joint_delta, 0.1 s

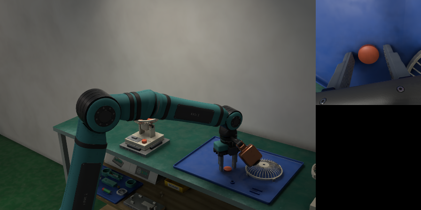R joints 10 13 99 1 68 99, 749 -117 22, 0 0 -100, 95 -33 0, 50. Camera -291 -1006 863, 57 73 -38, 78 -63 -5

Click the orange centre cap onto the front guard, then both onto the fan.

R500500500500500500460
